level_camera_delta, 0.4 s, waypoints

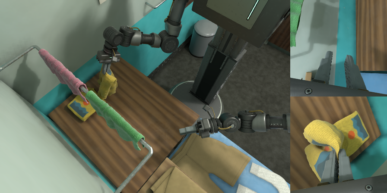R -233 872 604, -32 87 -37, -77 -47 -43, 4. L 153 878 269, -97 21 -14, 20 98 4, 24. Base. Camera 1882, -2 89 46, 100 2 0

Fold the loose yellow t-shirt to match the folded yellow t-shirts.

R474497526503482508496 L500500500
